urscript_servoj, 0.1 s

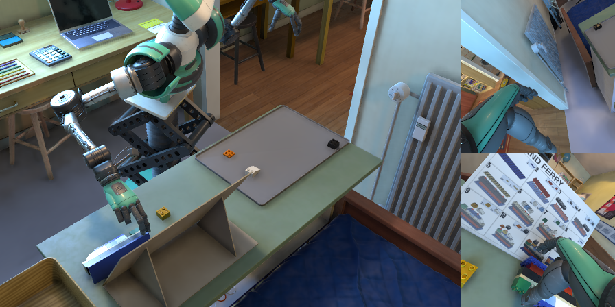R joints 121 142 -100 108 83 -42 -8, 279 -687 80, 26 -14 -95, 84 -44 30, 92, tips 15 -7 124, 24 100 126, 6 101 125, -10 40 66, -22 39 59. L joints 7 55 56 129 75 -111 10, 362 436 210, 0 0 -100, -100 0 0, 96, tips 15 12 123, 21 -106 124, 4 -106 125, -13 -107 122, -28 -104 102. Torso joints 169. Base. Camera 876 -1442 1115, -29 71 -64, 92 38 1
servoj([2.1163, 2.4752, -1.7438, 1.8916, 1.4437, -0.7326, -0.1312]) # right
rq_move(10) # right
set_thumb([0.015, -0.007, 0.124]) # right
set_index([0.024, 0.100, 0.126]) # right
set_middle([0.006, 0.101, 0.125]) # right
set_ring([-0.010, 0.040, 0.066]) # right
set_little([-0.022, 0.039, 0.059]) # right
servoj([0.1202, 0.9684, 0.9745, 2.2554, 1.3044, -1.9309, 0.1698]) # left
rq_move(0) # left
set_thumb([0.015, 0.012, 0.123]) # left
set_index([0.021, -0.106, 0.124]) # left
set_middle([0.004, -0.106, 0.125]) # left
set_ring([-0.013, -0.107, 0.122]) # left
set_little([-0.028, -0.104, 0.102]) # left
set_torso([0.169])
set_base([0.000, 0.000, 0.0000])

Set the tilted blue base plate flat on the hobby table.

servoj([2.1215, 2.4668, -1.7810, 1.8776, 1.4315, -0.7009, -0.1323]) # right
rq_move(9) # right
set_index([0.023, 0.100, 0.126]) # right
set_ring([-0.010, 0.040, 0.065]) # right
set_little([-0.021, 0.039, 0.059]) # right
servoj([0.1204, 0.9694, 0.9736, 2.2556, 1.3045, -1.9306, 0.1707]) # left
set_base([0.000, 0.000, 0.0002])
